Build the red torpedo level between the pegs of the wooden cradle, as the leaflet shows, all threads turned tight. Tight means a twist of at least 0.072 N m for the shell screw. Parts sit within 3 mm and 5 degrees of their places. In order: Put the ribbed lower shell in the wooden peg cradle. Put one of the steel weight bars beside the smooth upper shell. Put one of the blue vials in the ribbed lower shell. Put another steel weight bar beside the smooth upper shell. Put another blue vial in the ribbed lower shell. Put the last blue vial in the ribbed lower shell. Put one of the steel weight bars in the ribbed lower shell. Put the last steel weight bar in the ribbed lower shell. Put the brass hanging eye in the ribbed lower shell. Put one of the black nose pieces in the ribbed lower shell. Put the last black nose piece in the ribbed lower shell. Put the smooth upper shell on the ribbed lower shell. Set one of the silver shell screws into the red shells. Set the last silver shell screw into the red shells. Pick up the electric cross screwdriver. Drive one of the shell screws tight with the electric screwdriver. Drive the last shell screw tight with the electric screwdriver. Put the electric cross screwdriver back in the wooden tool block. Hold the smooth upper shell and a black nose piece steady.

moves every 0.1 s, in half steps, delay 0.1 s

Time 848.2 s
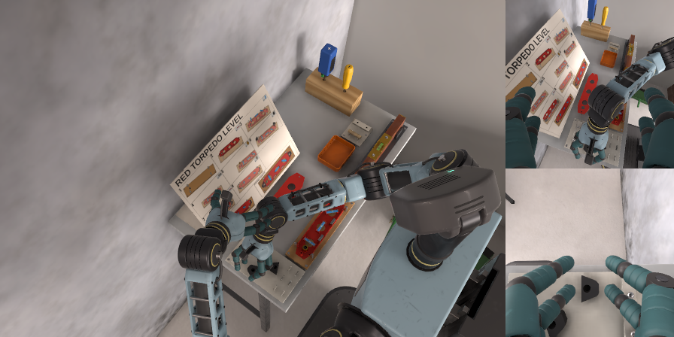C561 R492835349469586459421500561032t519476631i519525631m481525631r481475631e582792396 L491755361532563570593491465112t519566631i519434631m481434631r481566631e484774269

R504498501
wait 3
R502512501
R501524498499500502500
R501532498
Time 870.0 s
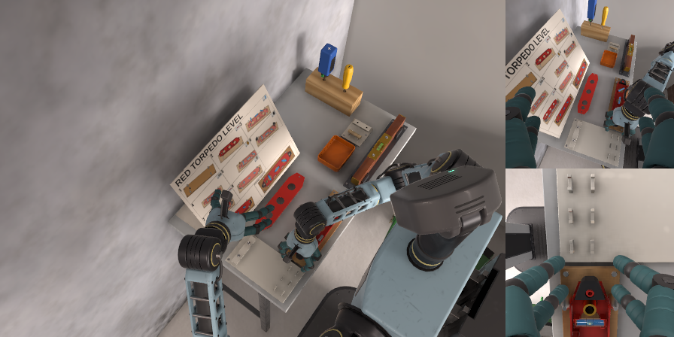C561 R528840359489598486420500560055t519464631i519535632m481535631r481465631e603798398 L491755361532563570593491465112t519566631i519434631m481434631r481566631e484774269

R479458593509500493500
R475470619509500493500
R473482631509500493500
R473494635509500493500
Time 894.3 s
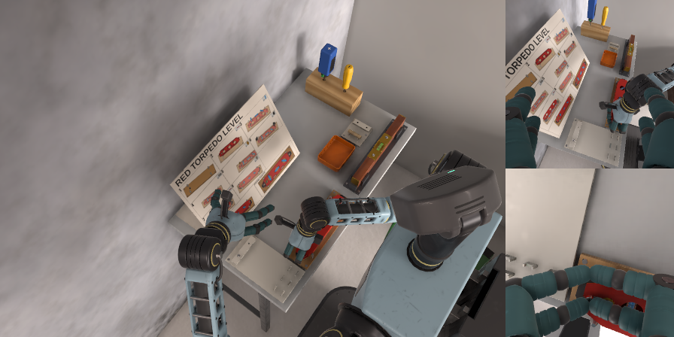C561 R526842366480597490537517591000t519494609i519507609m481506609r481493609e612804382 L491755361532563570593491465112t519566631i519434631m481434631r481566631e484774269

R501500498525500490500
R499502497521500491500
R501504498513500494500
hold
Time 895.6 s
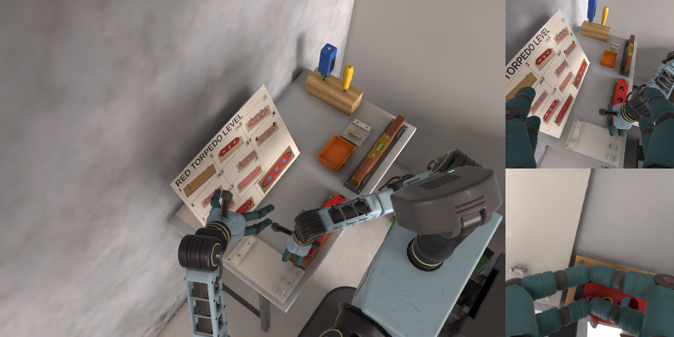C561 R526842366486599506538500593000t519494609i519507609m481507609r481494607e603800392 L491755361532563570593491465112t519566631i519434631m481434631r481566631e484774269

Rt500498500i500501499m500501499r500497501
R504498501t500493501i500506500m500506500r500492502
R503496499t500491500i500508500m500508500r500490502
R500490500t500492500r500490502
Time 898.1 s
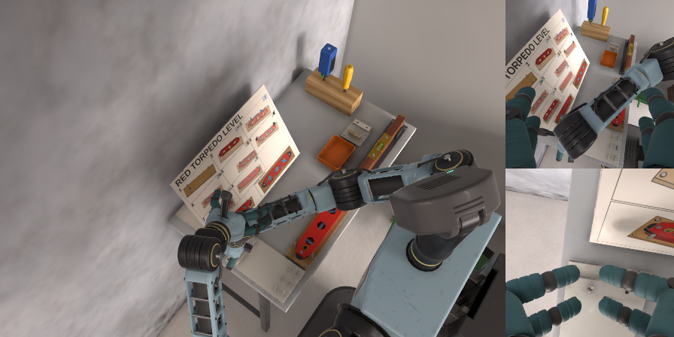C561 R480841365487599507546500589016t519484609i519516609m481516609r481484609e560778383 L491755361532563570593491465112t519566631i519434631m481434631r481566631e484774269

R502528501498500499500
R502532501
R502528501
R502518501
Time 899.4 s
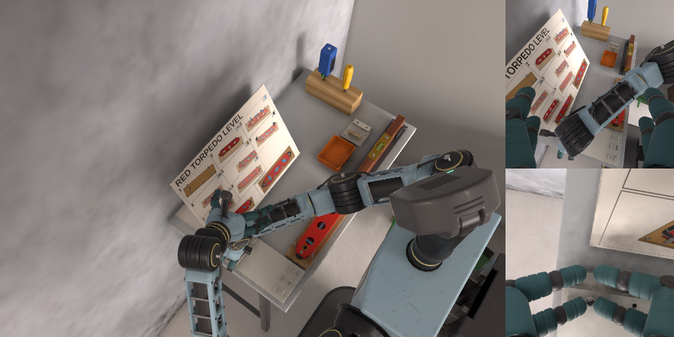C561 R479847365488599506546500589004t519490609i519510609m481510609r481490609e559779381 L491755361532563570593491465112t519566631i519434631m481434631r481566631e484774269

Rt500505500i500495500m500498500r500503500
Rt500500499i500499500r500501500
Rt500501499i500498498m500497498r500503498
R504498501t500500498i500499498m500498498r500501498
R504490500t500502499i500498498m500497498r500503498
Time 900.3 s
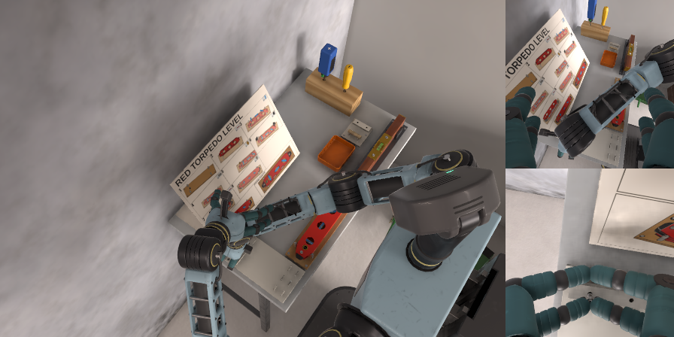C561 R480844365487599506546501589000t519494608i519507608m481508609r481493609e560779383 L491755361532563570593491465112t519566631i519434631m481434631r481566631e484774269

R590464546492474503500
R614470559490472503500e606538603
R625478564491474501500e615526601
R629484565491476501500
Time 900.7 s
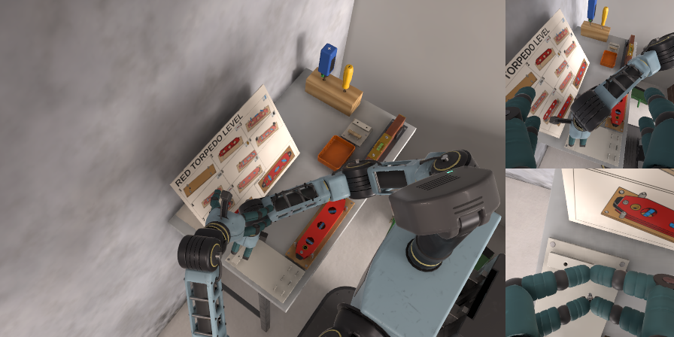C561 R492838371484599500534505594000t519494609i519507609m481508609r481493609e573786396 L491755361533563570593491465112t519566631i519434631m481434631r481566631e484774269

R631488566494478500500
R631490566494478500500
R631494566494478500500
R629496565492480499500
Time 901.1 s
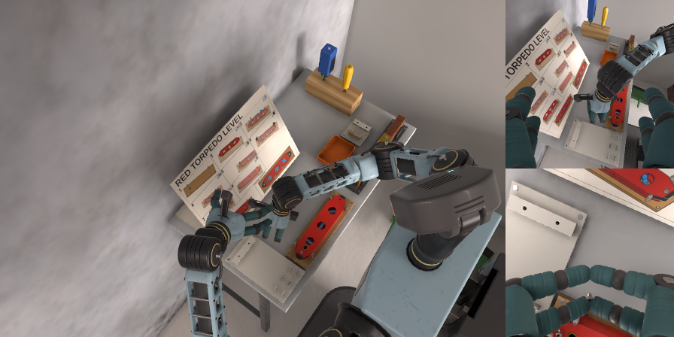C561 R513836382483598494521509597000t519494609i519507609m481508609r481493609e594788411 L491755361533563570593491465112t519566631i519434631m481434631r481566631e484774269

R628500567492480499500e628456556
R628502567493478497500
R629504565493476497500
R627506565492474499500
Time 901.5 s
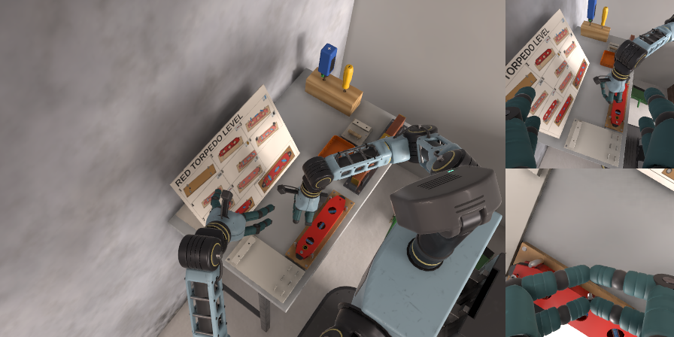C561 R534836393484598488509514599000t519494609i519507609m481508609r481493609e616782421 L492755361533563570593491465112t519566631i519434631m481434631r481566631e484774269

R622510561490474498500
R599514549490474498500
R572516535492476499500
R541512520
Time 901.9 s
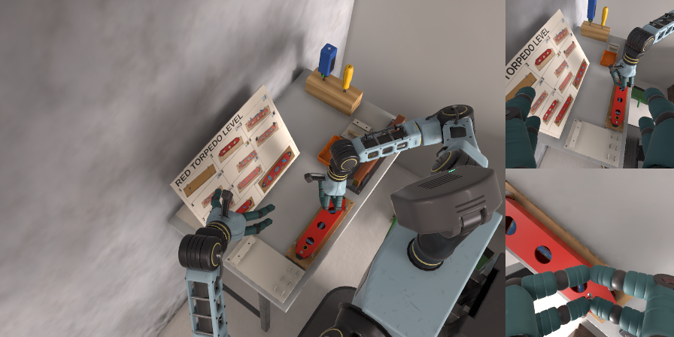C561 R554837403487597481494519598000t519494609i519507609m481508609r481493609e635768426 L492755361532563570593491465112t519566631i519434631m481434631r481566631e484774269

R520506510498492499500
hold
hold
hold
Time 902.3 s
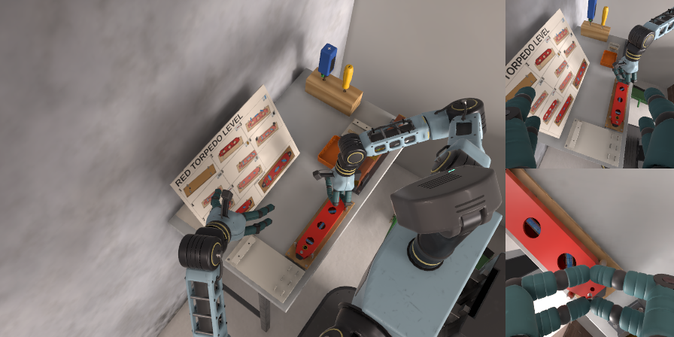C561 R559839406488597478487521597000t519494609i519507609m481508609r481493609e639764426 L491755361532563570593491465112t519566631i519434631m481434631r481566631e484774269

hold
R499504497
R499508497499498497500
R498510499
R498510499
R498510499
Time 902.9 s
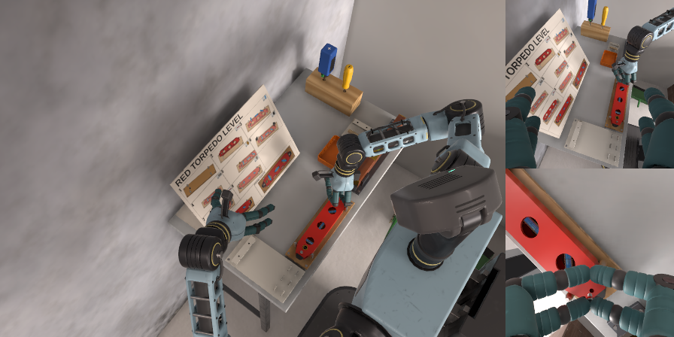C561 R559840406490597477487521597000t519494609i519507609m481508609r481493609e638766426 L492755361532563570593491465112t519566631i519434631m481434631r481566631e484774269

R499510497
R501506498504500501500
R501504498508500501500
R501502498512500502500
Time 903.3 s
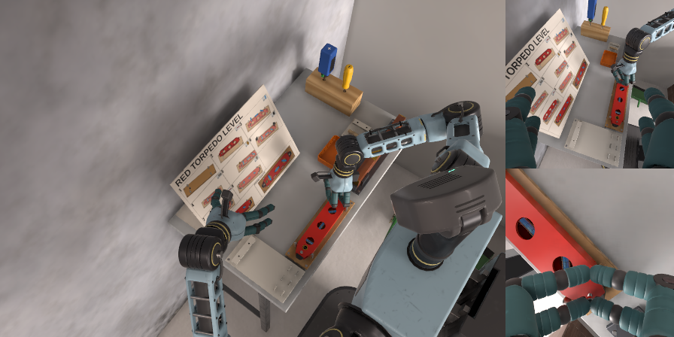C561 R558842406490597477487521597000t519494609i519507609m481508609r481493609e637767426 L492755361532563570593491465112t519566631i519434631m481434631r481566631e484774269

R501502496516500502500
R501502496523500502500t500501499
R502502494526500504500
R501500496525500503500
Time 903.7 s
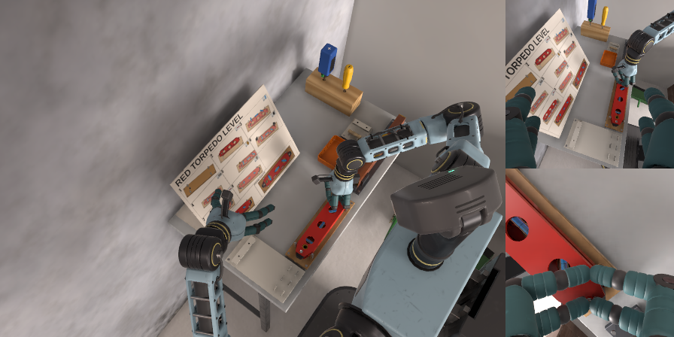C561 R559842406489598486487513598000t519494609i519507609m481507609r481492610e637767426 L492755361532563570593491465112t519566631i519434631m481434631r481566631e484774269

R501502496516500502500
R501502496510500502500
hold
hold
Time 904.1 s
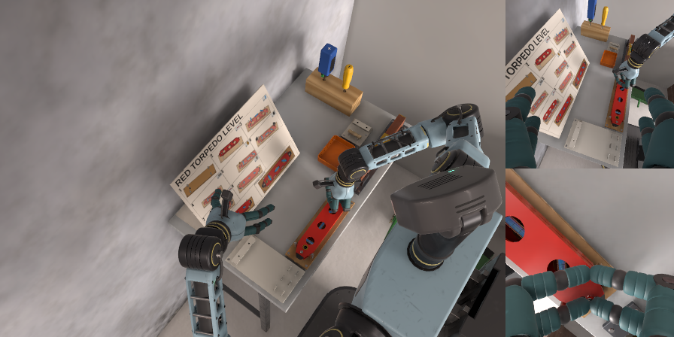C561 R559842406487599497487501599000t519494608i519507609m481508609r481492609e637768425 L492755361532563570593491465112t519566631i519434631m481434631r481566631e484774269

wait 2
R501500498t500500499i500499499m500498498r500502498
R501498498t500496500i500503500m500502499r500498499
R501496498t500492501i500507501m500507500r500493500
R501488498t500491501i500509501m500508500r500492500
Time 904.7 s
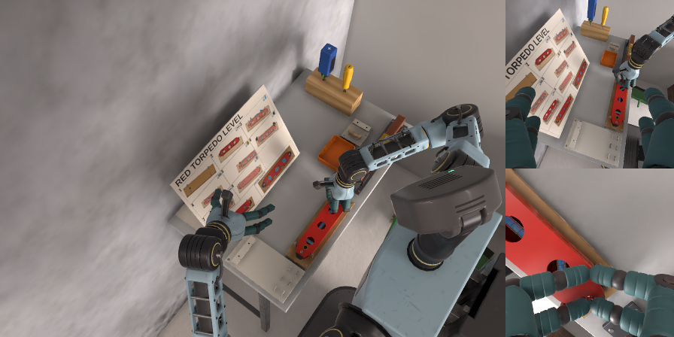C561 R558842406487599498487500599000t519492608i519508608m481508609r481492609e637768425 L492755361532563570593491465112t519566631i519434631m481434631r481566631e484774269

R500470500
R499450504i500504500r500496500
R492428514
R484412526
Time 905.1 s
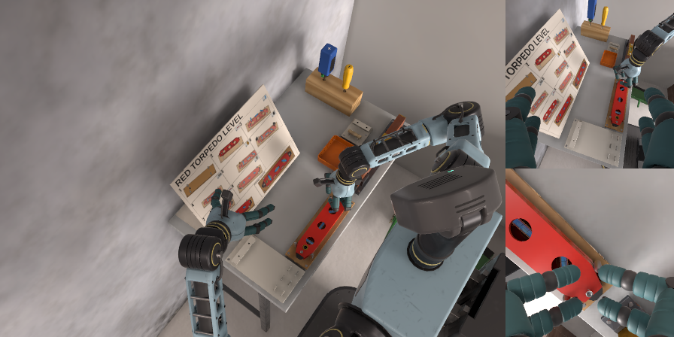C561 R558837406487599498487500599015t519484609i519516609m481516609r481485609e638767426 L492755361532563570593491465112t519566631i519434631m481434631r481566631e484774269

R475406536
R470410544
R474426539
R479444531
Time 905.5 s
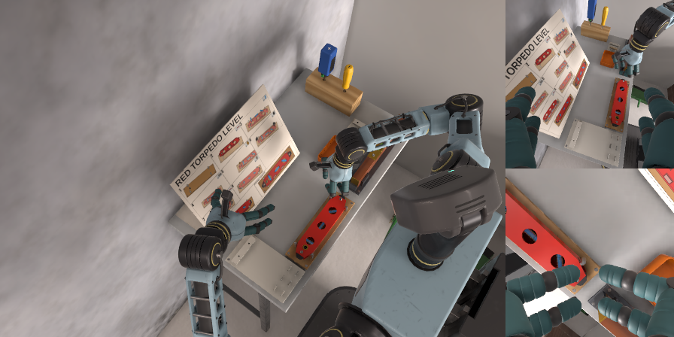C561 R554822412487599498487500599016t519484609i519516609m481516609r481484609e637762428 L492755361532563570593491465112t519566631i519434631m481434631r481566631e484774269

R489466517
hold
R499494502
hold
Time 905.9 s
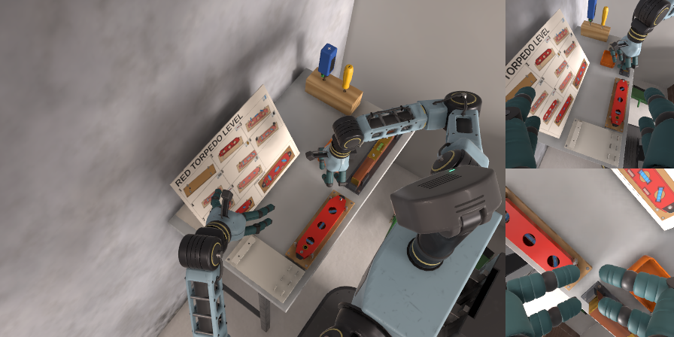C561 R552816415487599498487500599016t519484609i519516609m481516609r481484609e635761430 L492755361532563570593491465112t519566631i519434631m481434631r481566631e484774269

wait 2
Rt500498503i500502503m500502503r500498503
Rt500488513i500512513m500512513r500488513
Rt500472521i500530522m500530522r500470522
Rt500460518i500542519m500543519r500458519
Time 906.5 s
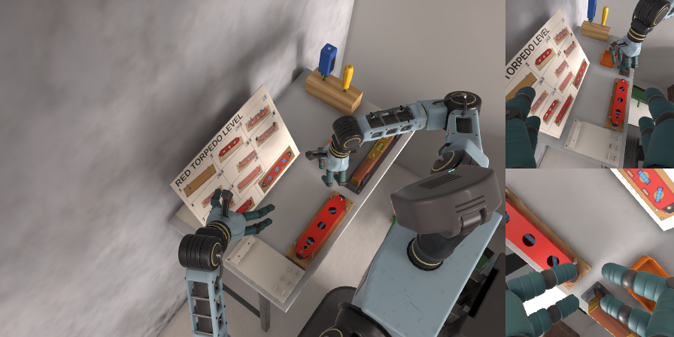C561 R552816416487599498487500599028t519477618i519522616m481521616r481478616e635761430 L492755361532563570593491465112t519566631i519434631m481434631r481566631e484774269

Rt500462509i500538511m500538511r500462511
Ri500526502m500526502r500474502
hold
hold
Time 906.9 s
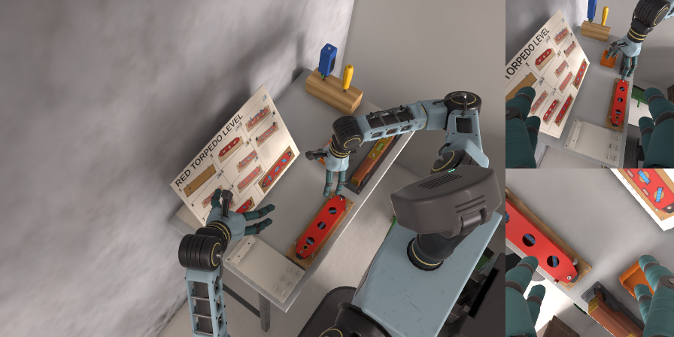C561 R552816416487599498487500599111t519435631i519563632m481563632r481437632e635761430 L492755361532563570593491465112t519566631i519434631m481434631r481566631e484774269

hold
B501497500
B503487500
B507473500
B511460499
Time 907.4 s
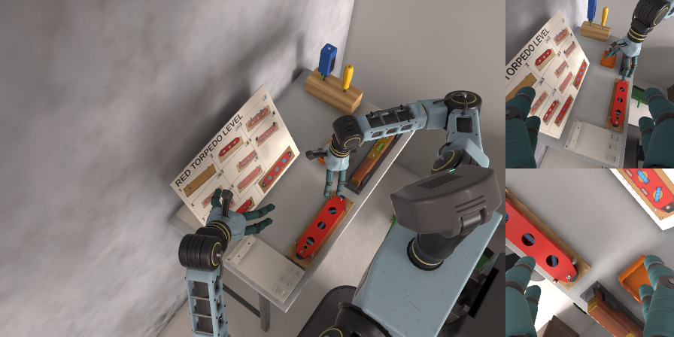C561 R552816416487599498487500599112t519434631i519566631m481566631r481434631e635761431 L492755362533563571593491465112t519566631i519434631m481434631r481566631e485774271

B514450499
B515444499
B515443499
B514446499
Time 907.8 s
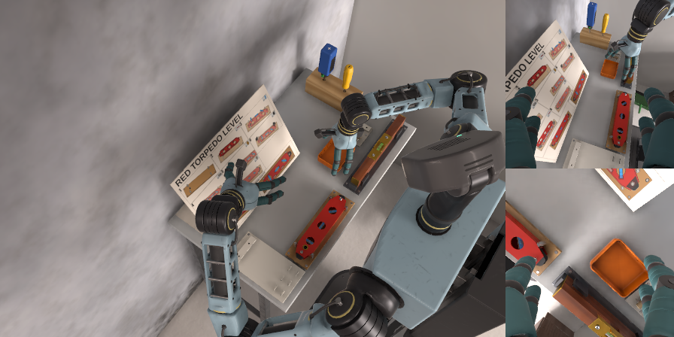C561 R560817437487599498487500599112t519434631i519566631m481566631r481434631e643761450 L500755383533563570593491465112t519566631i519434631m481434631r481566631e493774291

B512453499
B509464499
B506477499
hold
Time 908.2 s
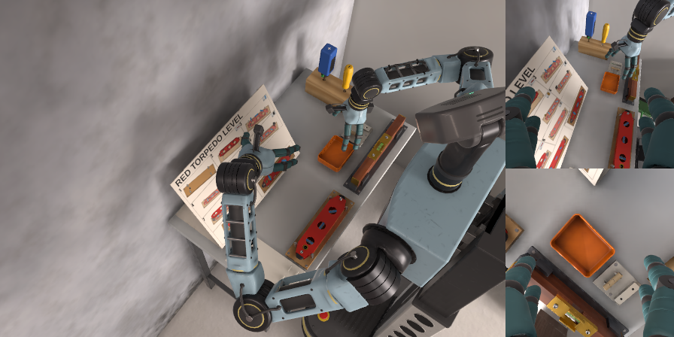C561 R569817456487599498487501599112t519434631i519566631m481566631r481434631e652761469 L509755402533564570593492464112t519566631i519434631m481434631r481566631e501774310

hold
hold
hold
hold
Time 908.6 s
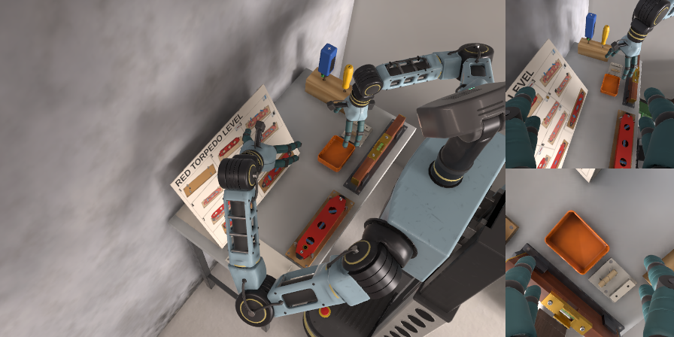C561 R569816457487599498487500599112t519434631i519566631m481566631r481434631e652762471 L509755403533563570593491464112t519566631i519434631m481434631r481566631e501774312

hold
hold
hold
hold
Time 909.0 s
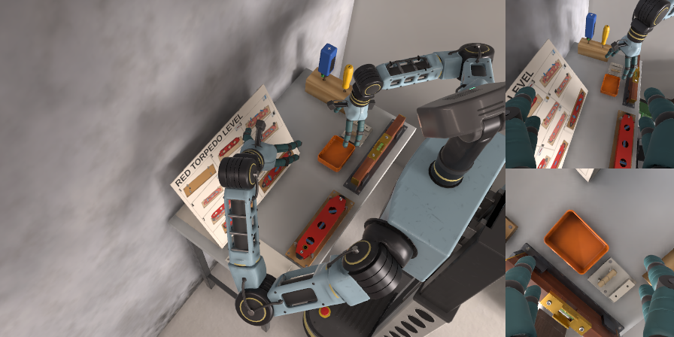C561 R570817458487599498487501599112t519434631i519566631m481566631r481434631e653761471 L509755404533563570593491464112t519566631i519434631m481434631r481566631e501774312

R497480507500506500500t500507500i500493500m500492500r500508500
R491460522501512498500t500512500i500488500m500488500r500513500
R484432541500522496500t500512500i500489500m500488500r500512500
R481414555500528496500t500511500i500489500m500489500r500511500
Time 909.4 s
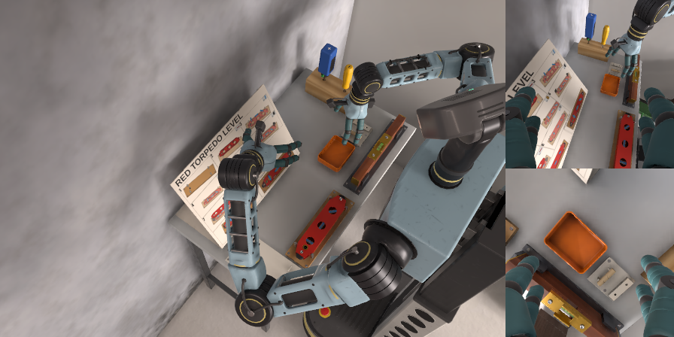C561 R569814459487599498490500599104t519440631i519561632m481560631r481440631e652761472 L509755404533563570593491464112t519566631i519434631m481434631r481566631e501774312

R477402566500534494500t500511500i500489500m500489500r500511500
R476402574500536494500t500511500i500489500m500488500r500512500
R476410585500538494500t500511500i500490500m500489500r500511500
R477418594500540494500t500504500i500490500m500496500r500504500e446480518
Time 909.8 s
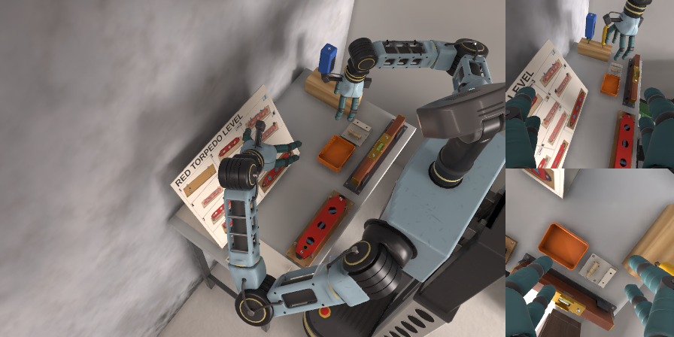C561 R566799470490600500508501600077t519454631i519548632m481547631r481453631e646760474 L509755404533563570593491464112t519566631i519434631m481434631r481566631e501774312

R479434605500542494500t500504500i500497500m500496500r500505500e450468519
R480446614500542494500i500496500m500496500e450458519
R483462622500542494500e447464516
R486476625500540494500t500506499i500492499m500491499r500509499e443476510
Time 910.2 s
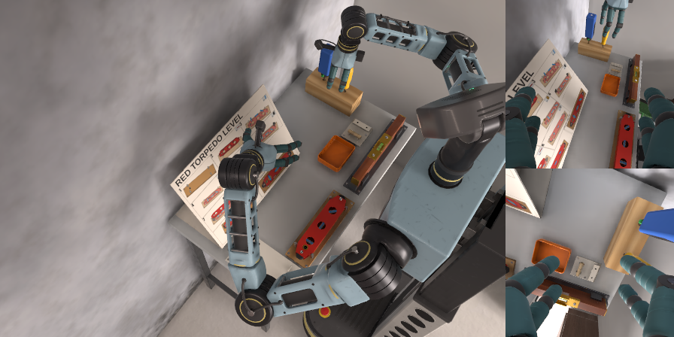C561 R562787487494600501531501595064t519461631i519541632m481541631r481460631e637755477 L509755404533563570593492464112t519566631i519434631m481434631r481566631e501774312

R489490624500538494500t500502500i500498500m500498500r500503500e438482506
R491502619500536494500t500499500r500499500e437482504
R493506598500530494500t500498500i500502500m500503500r500497500
R497508576501522496500m500502500
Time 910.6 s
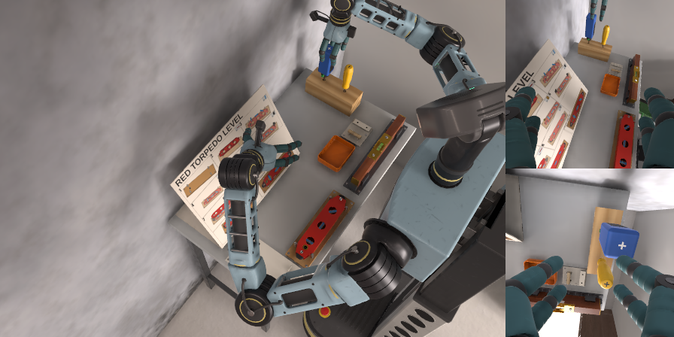C561 R559784508498600499552501586057t519463631i519537631m481536631r481464631e627751478 L509755404533563570593492464112t519566631i519434631m481434631r481566631e501774312

R498506544
R501504520504506500500
hold
hold
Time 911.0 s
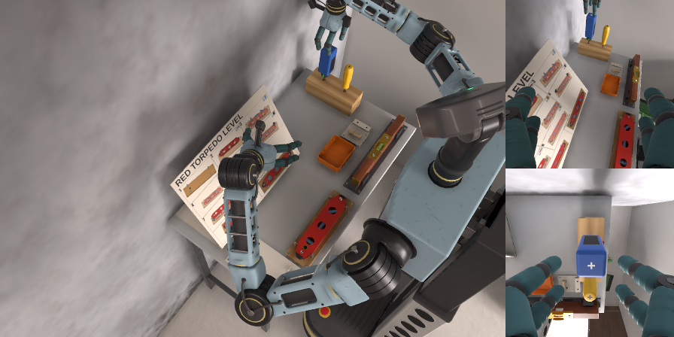C561 R558785518500600499560501580059t519462631i519538631m481538631r481462631e622750478 L509755404533563570593491464112t519566631i519434631m481434631r481566631e501774312

hold
hold
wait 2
R500498496
hold
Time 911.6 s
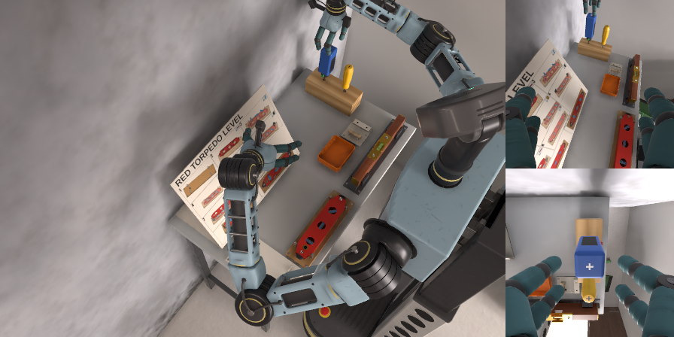C561 R558785518500600500560500580059t519462631i519538631m481538631r481462631e622750478 L509755404533563570593491464112t519566631i519434631m481434631r481566631e501774312

hold
R501518498
R501538498
R501558498
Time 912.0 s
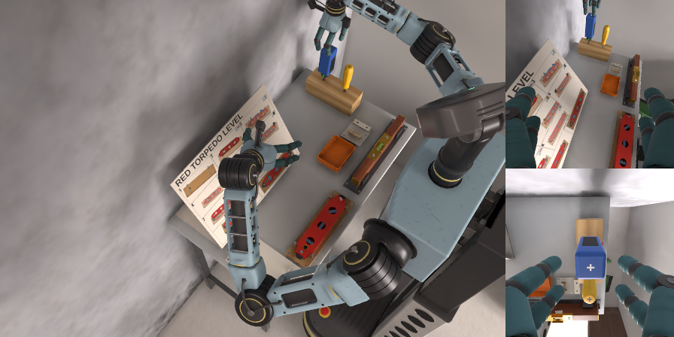C561 R558787518500600500560500580059t519462631i519538631m481538631r481462631e622750478 L509755404533563570593491464112t519566631i519434631m481434631r481566631e501774312

R501568498
R501572496
R501572496
R501564496
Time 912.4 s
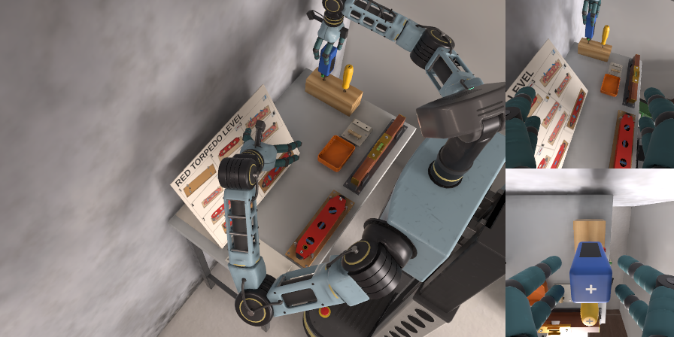C561 R558798518500600500560500580059t519462631i519538631m481538631r481462631e622754478 L509755404533563570593491464112t519566631i519434631m481434631r481566631e501774312

R501552496499502502500
R501540498
R503530499
R503516499500500500500
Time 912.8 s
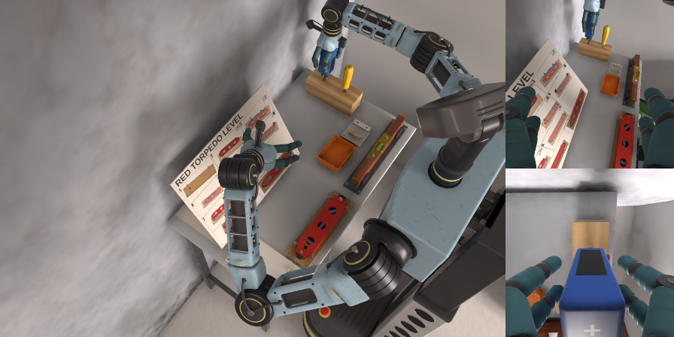C561 R558807518500600500561500579059t519462631i519538631m481538631r481462631e623757476 L509755404533563570593491464112t519566631i519434631m481434631r481566631e501774312

hold
R501500496
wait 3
Rt500505500i500495500m500495500r500505500
R503500499
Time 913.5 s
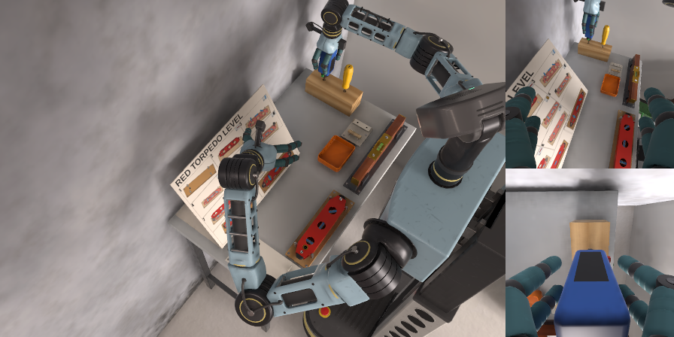C561 R558809518500600500561500579059t519462631i519538631m481538631r481462631e623758476 L509755404533563570593491464112t519566631i519434631m481434631r481566631e501774312

Rt500505500i500495500m500495500r500505500
Rt500505500i500495500m500495500r500505500
Rt500505500i500495500m500495500r500505500
Rt500505500i500495500m500495500r500505500
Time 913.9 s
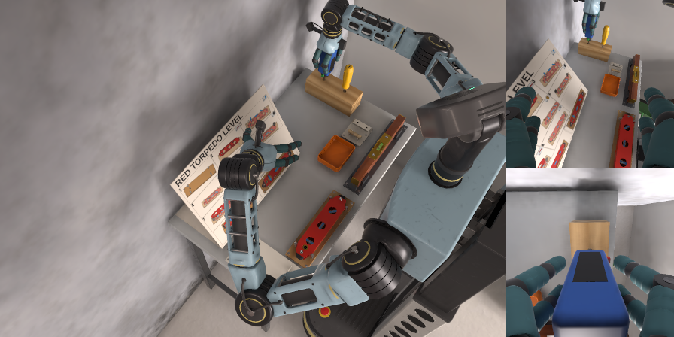C561 R558809518500600500561500579049t519468631i519533631m481533631r481467631e623758476 L509755404533563570593491464112t519566631i519434631m481434631r481566631e501774312

Rt500505500i500495500m500495500r500505500
Rt500505500i500494500m500495500r500505500
Rt499500500i500494500m500495500r500505500
Rt500501500i500498500m500498500r500502500
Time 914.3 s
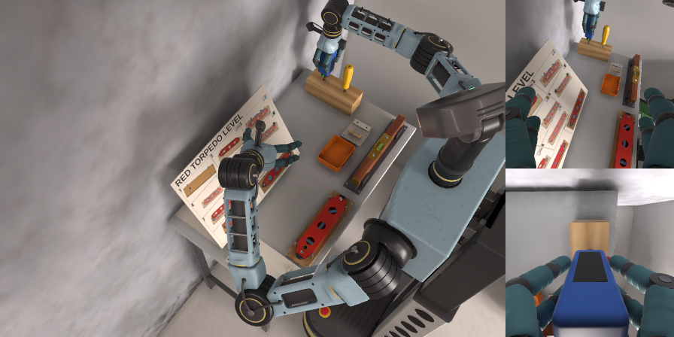C561 R558809518500600500561500579039t519473631i519528632m481528631r481472631e623758476 L509755404533563570593491464112t519566631i519434631m481434631r481566631e501774312

Rt500517494i500474491m500475491r500525491
R501496498t500533485i500455475m500455475r500545475
R501480498t500541476i500445457m500445458r500554458
R501460498t500539478i500446458m500446459r500553460
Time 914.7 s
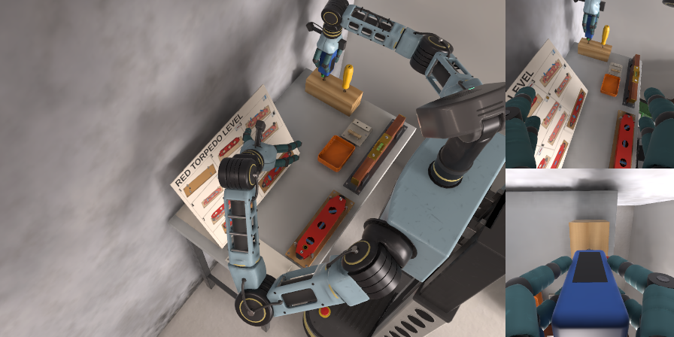C561 R558809518500600500561500579035t518475630i519526631m481526631r481474631e623758476 L509755404533563570593491464112t519566631i519434631m481434631r481566631e501774312

R501440496
R501428496
R501420496
R500420496500498500500
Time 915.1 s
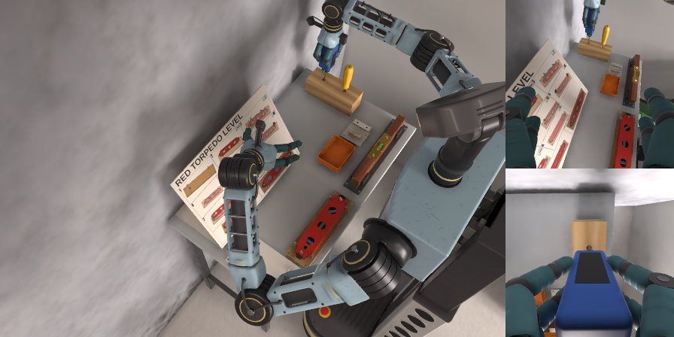C561 R558802518500600500561500579034t519476630i519526631m481526631r481475630e623756477 L509755404533563570593491464112t519566631i519434631m481434631r481566631e501774312

R496430488500486500500
R494444476500472500500
R491460462500460500500e499486504
R490470449500456500500e506492502
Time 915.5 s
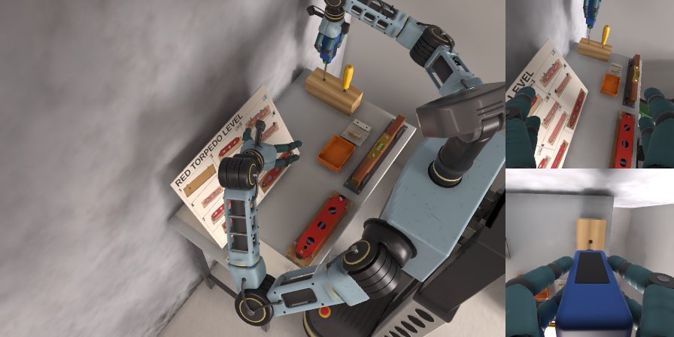C561 R558790517500600500555500583034t519476630i519526631m481526631r481475630e622752478 L509755404533563570593491464112t519566631i519434631m481434631r481566631e501774312

R487478433500454500500e508498501
R488480418500454500500e510500502
R488486401500454500500e518494503
R492490388500454500500e518494503
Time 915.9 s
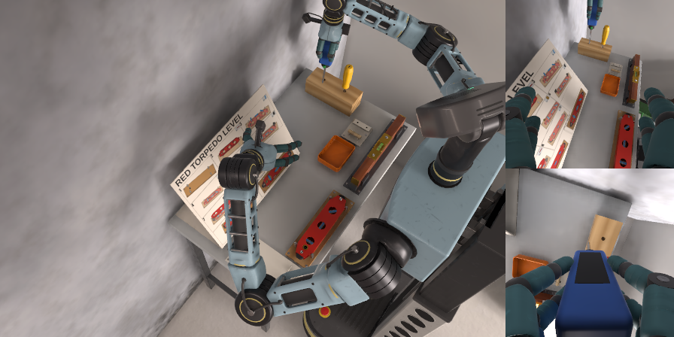C561 R556786507500600500532500595034t519476630i519526631m481526631r481475630e624752478 L509755404533563570593491464112t519566631i519434631m481434631r481566631e501774312

R494494376498454499500e520488503
R498498366498454499500e512492502
R501500363498456499500e506498500
R504504360498458499500e498504499
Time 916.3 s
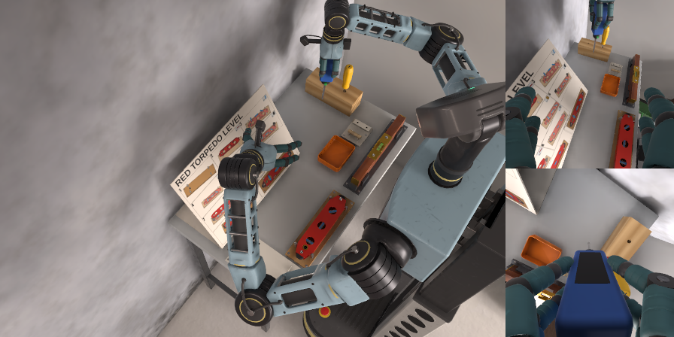C561 R554785488500600501506499600034t519476630i519526631m481526631r481475630e628750479 L509755404533563570593491464112t519566631i519434631m481434631r481566631e501774312

R506506361498462499500e496498500
R511508361498462499500t500537480i500445457m500446458e487500499
R512508361498464499500e479502498
R514510362498464499500e469508497
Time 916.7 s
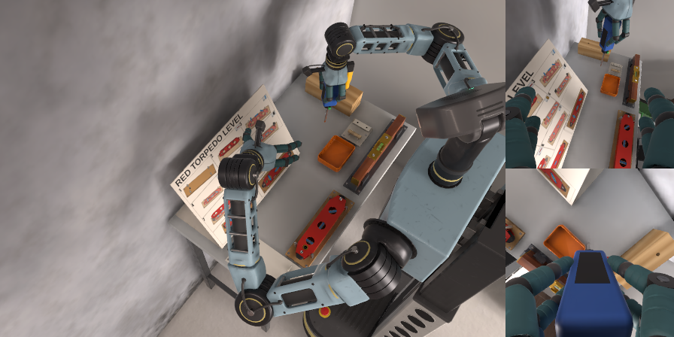C561 R555786465500600501482499598034t519476630i519526631m481526631r481475630e628750479 L509755404533563570593491464112t519566631i519434631m481434631r481566631e501774312

R516512363498464499500e462498498
R518514363498462499500e453502495
R521516362498462499500e445504492
R522518363498460499500e434502488
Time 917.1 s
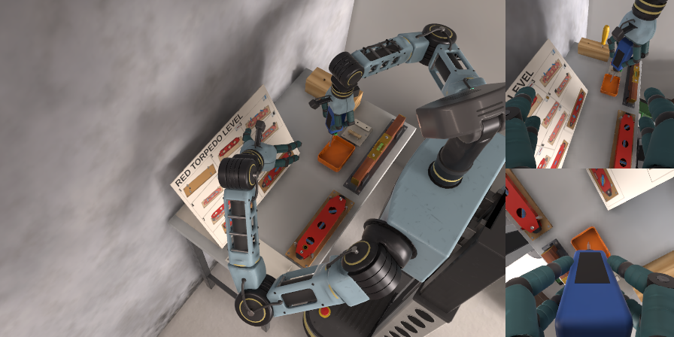C561 R557789443500600502462499592034t519476630i519526631m481526631r481475630e622750478 L509755404533563570593491464112t519566631i519434631m481434631r481566631e501774312

R524522366498460499500e428500485
R525524373498458499500
R524526387498456499500
R522528403498456499500
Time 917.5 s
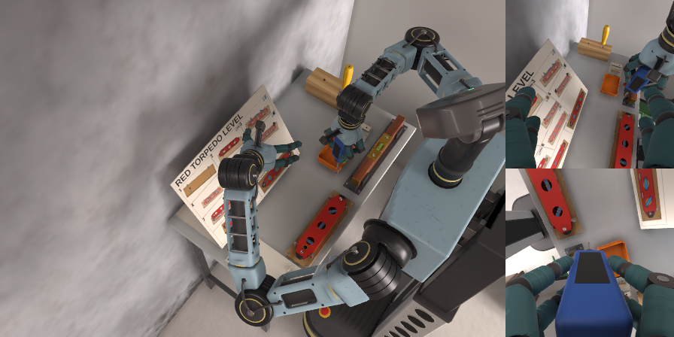C561 R561793421500600502441499581034t519476630i519526631m481526631r481475630e611751476 L509755404533563570593491464112t519566631i519434631m481434631r481566631e501774312

R517530427498464499500
R512528451498472499500
R508518473
hold
